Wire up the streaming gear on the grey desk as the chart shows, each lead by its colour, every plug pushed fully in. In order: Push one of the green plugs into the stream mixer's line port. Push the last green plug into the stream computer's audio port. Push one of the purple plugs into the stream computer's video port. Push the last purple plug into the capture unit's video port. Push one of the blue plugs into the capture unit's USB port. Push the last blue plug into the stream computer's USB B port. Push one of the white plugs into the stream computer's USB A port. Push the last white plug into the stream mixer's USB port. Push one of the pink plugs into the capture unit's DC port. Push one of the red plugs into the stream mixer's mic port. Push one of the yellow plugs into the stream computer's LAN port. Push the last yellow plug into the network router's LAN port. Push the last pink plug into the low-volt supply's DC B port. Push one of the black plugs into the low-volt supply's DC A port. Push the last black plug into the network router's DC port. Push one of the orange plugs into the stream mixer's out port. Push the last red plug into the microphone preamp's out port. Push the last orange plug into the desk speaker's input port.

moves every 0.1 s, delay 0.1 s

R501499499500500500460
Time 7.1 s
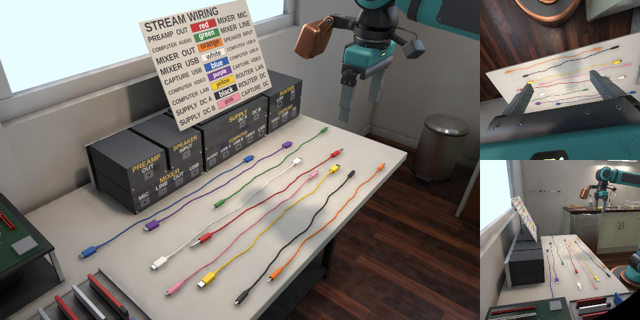C533 R558584422500600500432500427110

R495501502501499501460
R487506508503496503460
R474512516506493507460
R462518523508490510464
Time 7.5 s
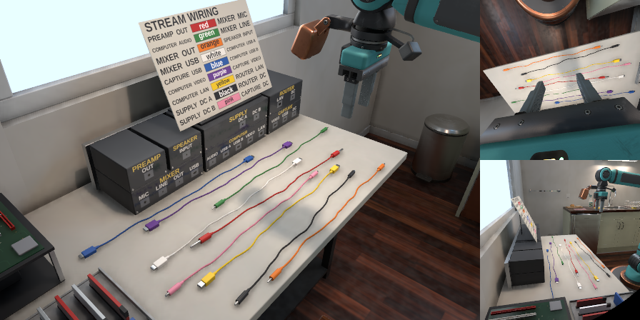C533 R554586424497600503435500424041

R453521527510488513500
R449523529510487514500
R448524530510486515500
R448524531509486515500
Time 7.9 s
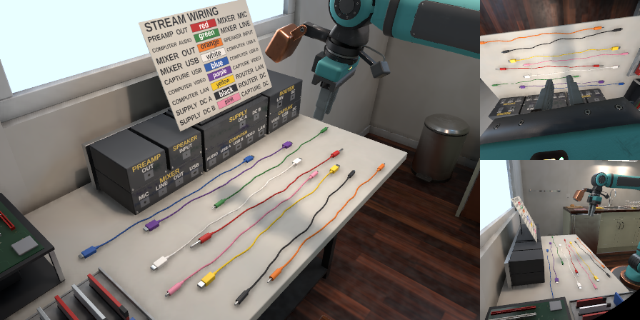C533 R537594434481598512447500415026

R448524531509486516500
R447524531509486516500
R449524530508486517500
R451523529507487516500
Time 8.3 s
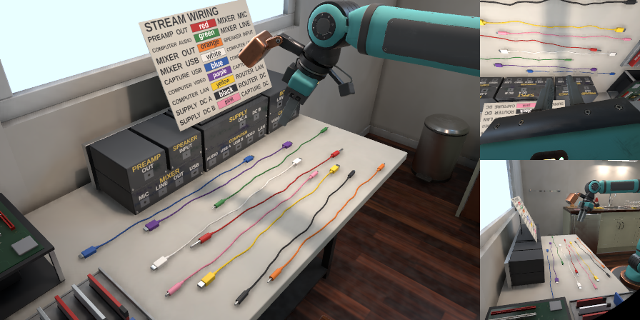C533 R519602444462591516461500408026

R458519526505489515500
R466515521504491512500
R476510515503493509500
R485507510502496506500
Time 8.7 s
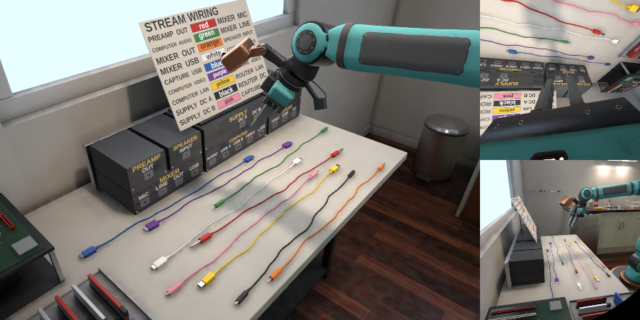C533 R506608452448584515473500404026

R491504505502497504500
R495502503
R497500501
hold
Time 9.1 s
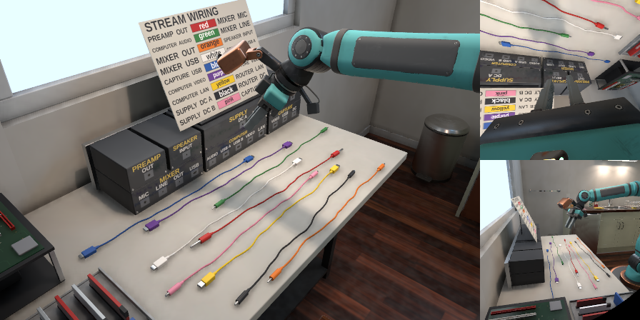C533 R504610454445582515475500403026

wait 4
R501498499
hold
hold
hold
R499504499500496501500
R497510499500492502500
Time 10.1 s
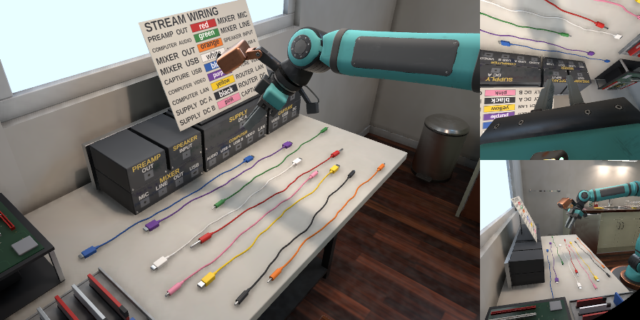C533 R504609454445582515475500403026

R494517499500486504500
R492522499501482505500
R491526500500479506500
R491528500500477506500
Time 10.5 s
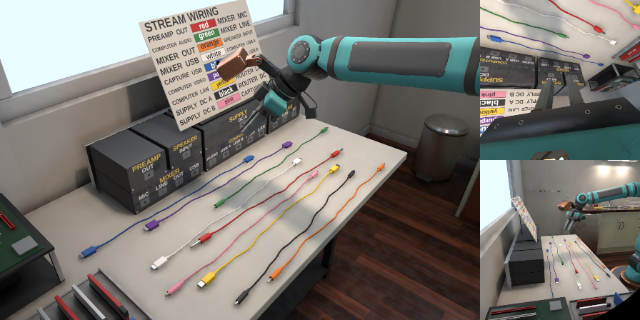C533 R501615453439579505491500400026

R490529500499477506500
R491528499499477506500
R491529499499477506500
R491528499499477506500
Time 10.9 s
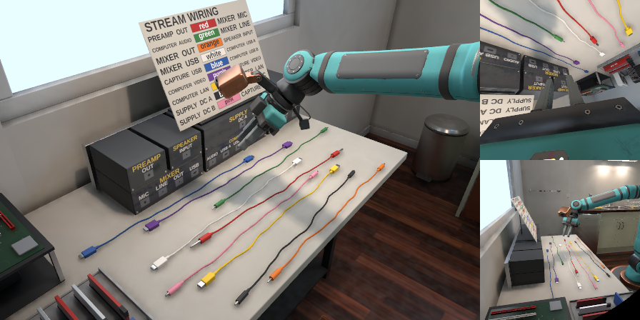C533 R498625453435575488518500402026

R491529500498477505500
R490529500497477505500
R490529500497477505500
R490528499497477505500
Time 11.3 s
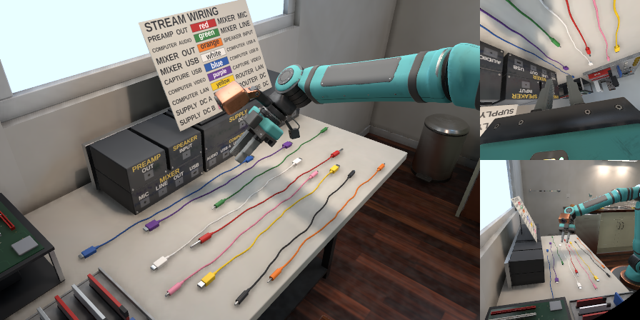C533 R495636454437571469544500410026

R491528499497478504500
R491527499496479504500
R490525497497482503500
R490522494497486503500
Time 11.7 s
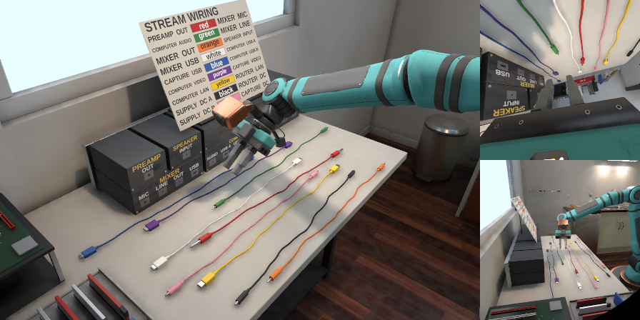C533 R491646454443566451565500424026

R490516492498491501500
R492511492499495501500
R494506493
R497503495
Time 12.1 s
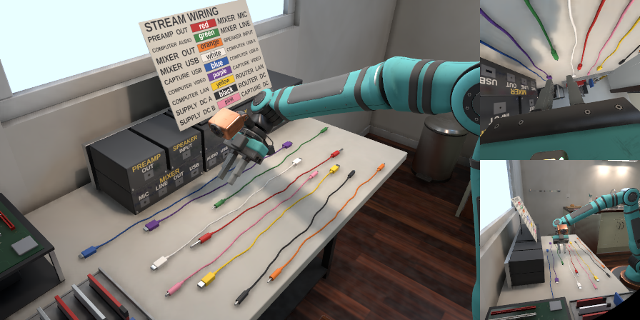C533 R488651451448564444573500432026

hold
hold
hold
R498510497
R495521495500499500500
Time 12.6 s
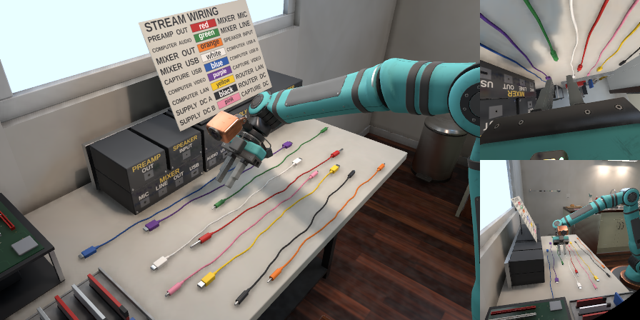C533 R487652451448564444573500432026

R494531495
R495532496
R497527497
R499518497
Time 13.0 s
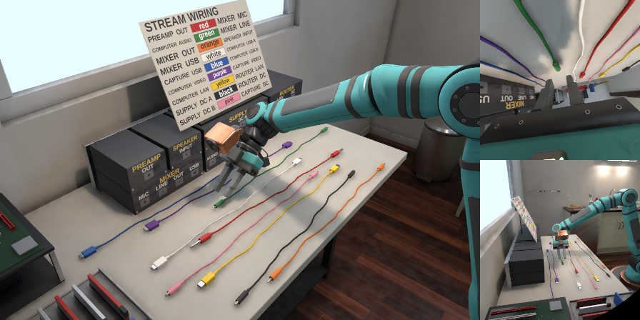C533 R485662449448564443574500433026

R500511498
hold
R500503499
hold
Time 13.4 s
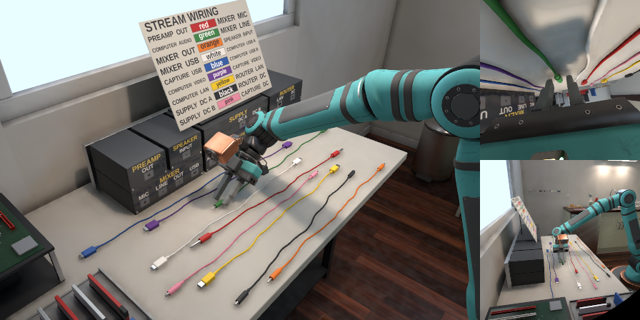C533 R485666449448564443574500433026

R500500500500500500474
R501499500
hold
hold
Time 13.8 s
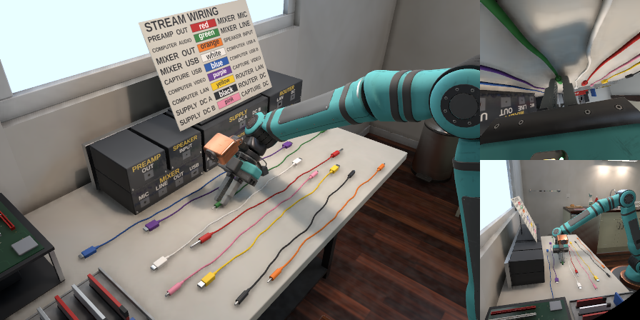C533 R485667449448564443574500433011

hold
hold
R500486499501502500500
R500473498501506499500
R500463494502512498500
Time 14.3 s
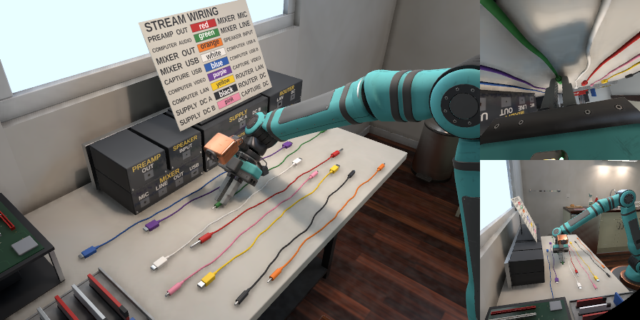C533 R485665449448564444573500432010

R499462490503517497500
R498467487503521496500
R498472485504523495500
R498475485504524495500
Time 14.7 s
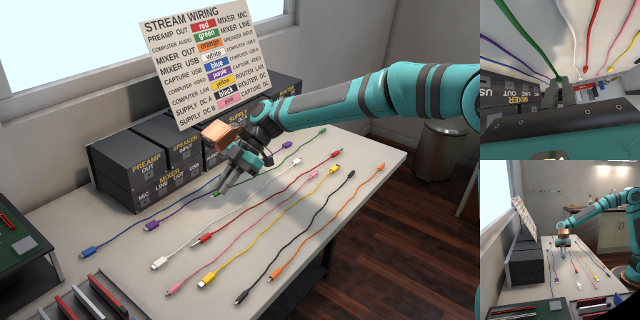C533 R485653446441568457558499419010

R498477484504524495500
R497478485503524495500
R495481487502524495500
R492485490501524497500
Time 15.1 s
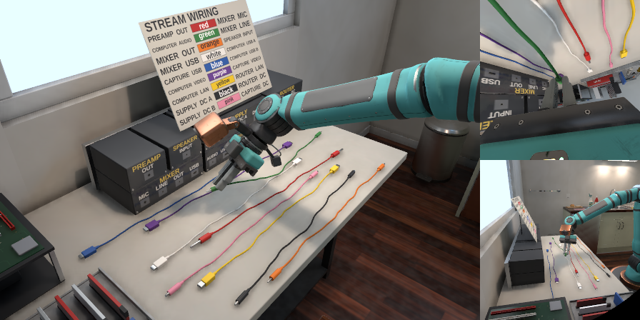C533 R484646441436573477533499406010

R490490492501525498500
R487494495500525500500
R484497497500525501500
R481502500500524503500
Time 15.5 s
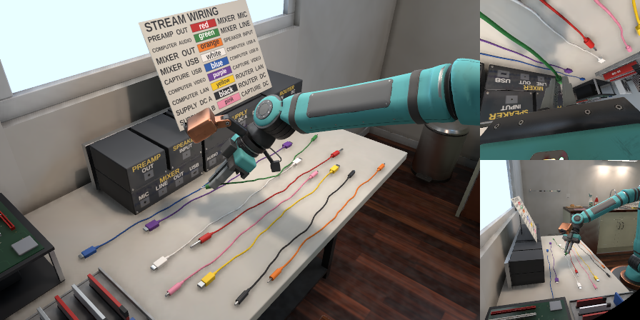C533 R480643439434575496505499400010

R479507503501524504500
R476512505502524506500
R475515507502524506500
R476516508502522506500
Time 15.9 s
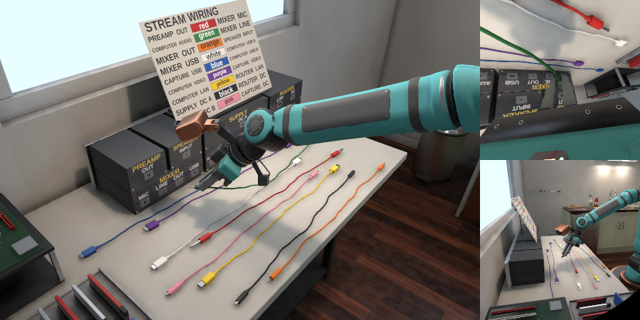C533 R472646440432572515477499403010

R478515508503520506500
R482512507503517505500
R484509505503513505500
R488506503502510504500
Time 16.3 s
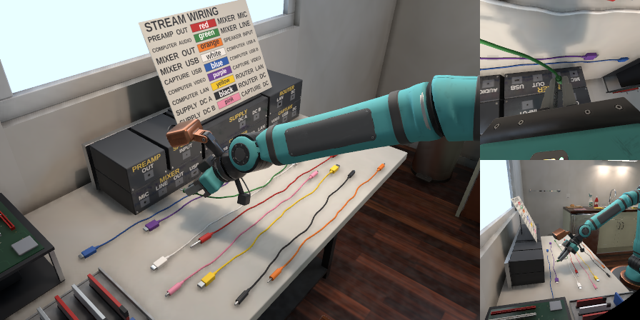C533 R465652442434567533455499411010

R490505503501508503500
R492505503501507502500
R492505503501507502500
R493505503501507502500
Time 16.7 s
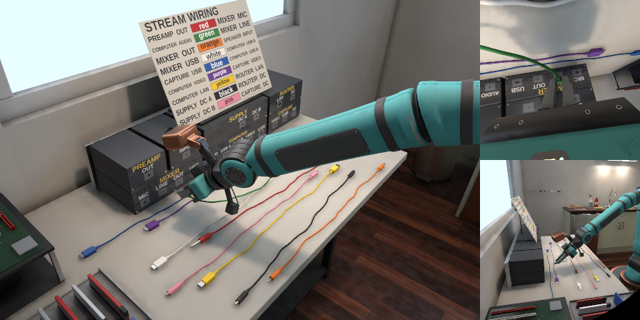C533 R461654443435565540447499415010

R494505504501506502500
R493507505501506501500
R492510507500507501500
R490512508500508501500
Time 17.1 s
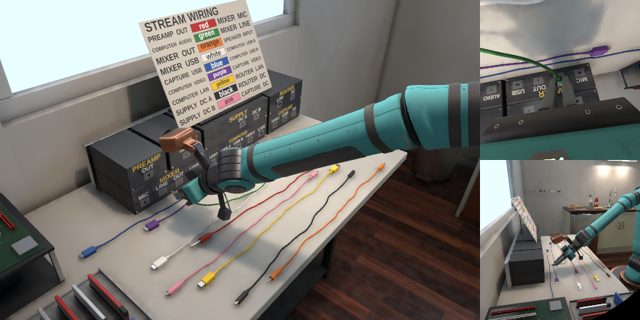C533 R458656445437563545441499419010

R489512510500508501500
R490510510501506500500
R491507510500504500500
R494502507
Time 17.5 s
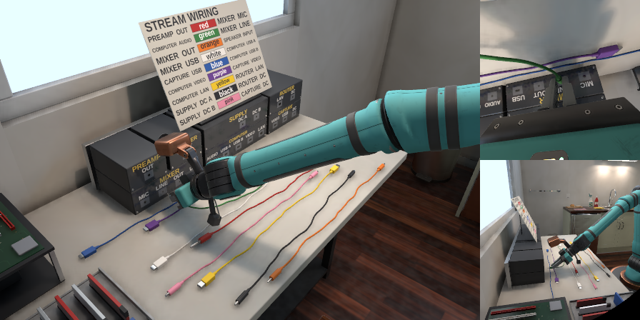C533 R454661448441563550434499424010

R496500505
hold
hold
hold
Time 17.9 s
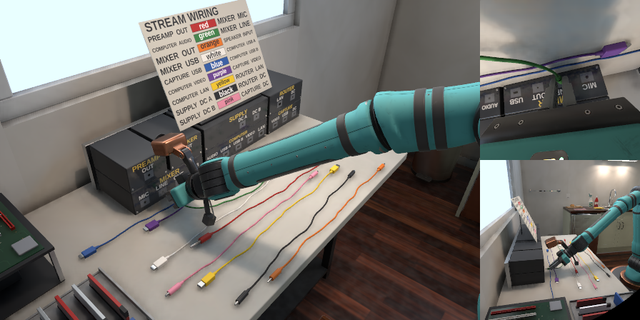C533 R453662450441563551434498425010

hold
R500499501501501500500
R499499502502501500500
R498499503502501499500
R498499504
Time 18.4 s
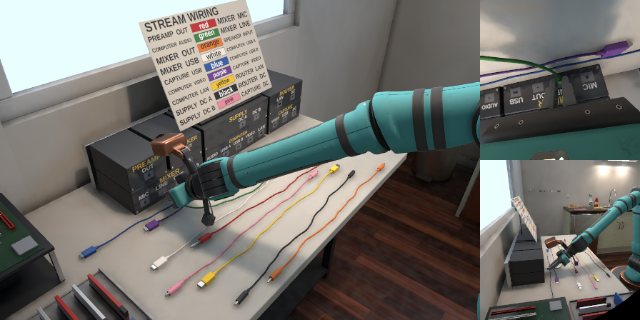C533 R452662450442562552433500426010

R497499505
R496499505
R494498506
R493498507
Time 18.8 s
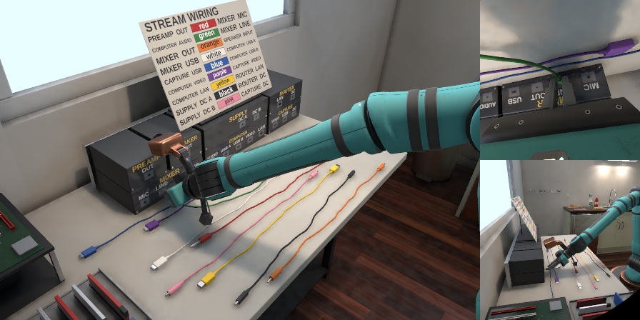C533 R451662452442563553433500426010

R492498509
R491499509
R493499508
hold
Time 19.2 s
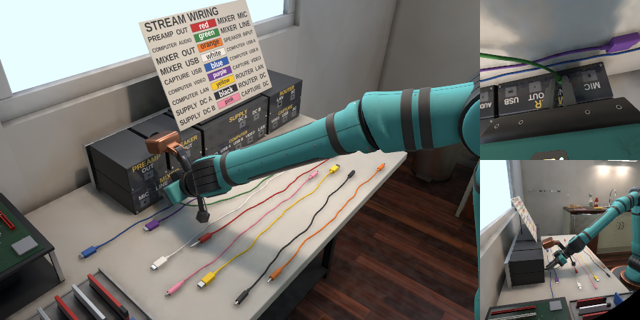C533 R449662453443563552433501426010

R499498502
R501498500
R502498500
hold
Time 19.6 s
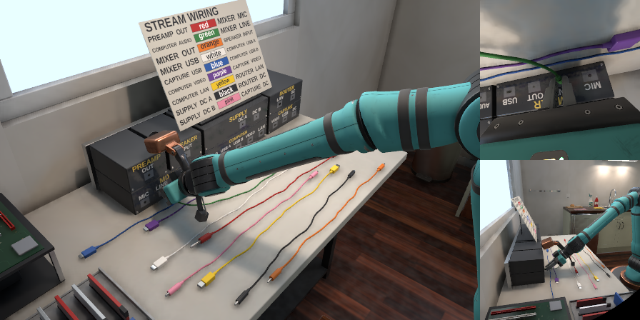C533 R449662454443563552433500426010

hold
R501498500500500500512
hold
hold
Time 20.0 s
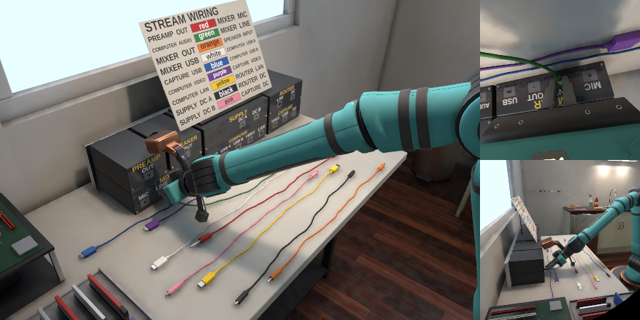C533 R449662454442563552433500426022

hold
R502497499
R505488497
R510478495500501501500
R520472500500505501500
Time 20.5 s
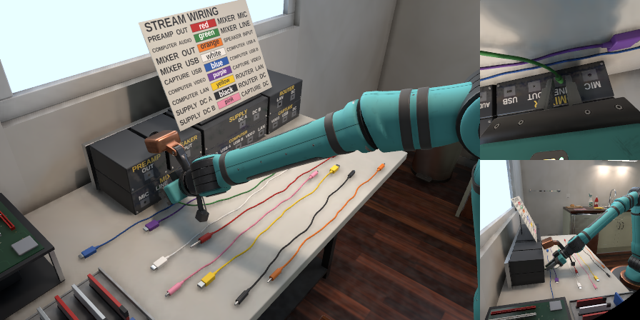C533 R449660453442563552433500426022

R530473507500510500504
R540478519500515500500
R547485528500519499500
R552489534500522499500
